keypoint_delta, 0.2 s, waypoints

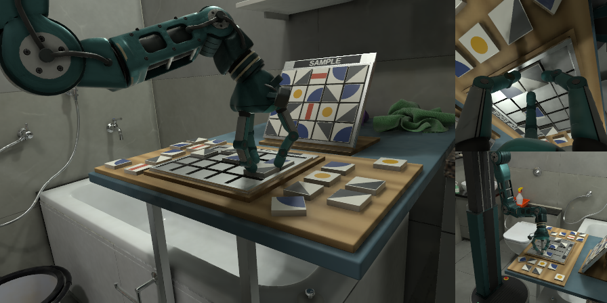R 50 160 559, 1 100 2, -98 1 19, 42, tips 0 -29 153, 25 15 152, -26 15 153. Base. Camera 211, -2 24 97, 100 8 0

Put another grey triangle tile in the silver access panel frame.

R500504500486500503514500497t500505498i496498499m508496497 B500500500
